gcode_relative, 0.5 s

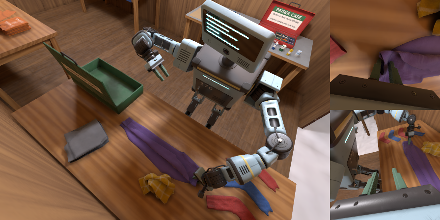R 317 -264 310, 0 82 -57, 100 0 0, 40. L 601 199 16, -5 -22 -97, -18 -96 23, 21. Base. Camera 923 78 941, -53 -26 -81, -57 81 11

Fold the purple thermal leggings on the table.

T2 G91 G1 X-0.9 Y-3.7 Z1.1 A-0.2 B-0.1 C0.0 S6.6
